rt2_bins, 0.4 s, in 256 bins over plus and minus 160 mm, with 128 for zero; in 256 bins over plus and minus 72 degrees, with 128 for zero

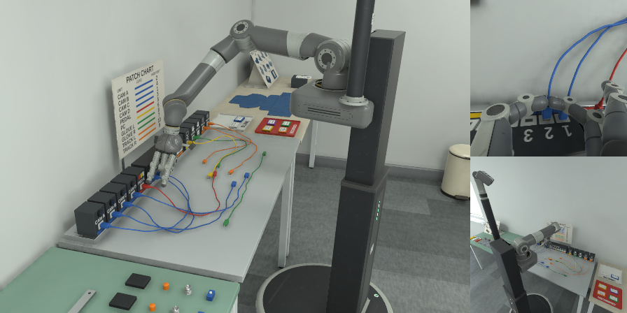R 621 274 48, 5 21 -98, -30 94 19, 0, tips 0 -13 158, 30 104 172, 0 9 160, -30 107 171. Base. Camera -402 1521 820, 45 -80 -40, -87 -50 1

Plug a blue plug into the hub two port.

0 134 130 129 130 126 130 255 128 128 128 128 126 128 128 127 127 128 127 129 128 128 128
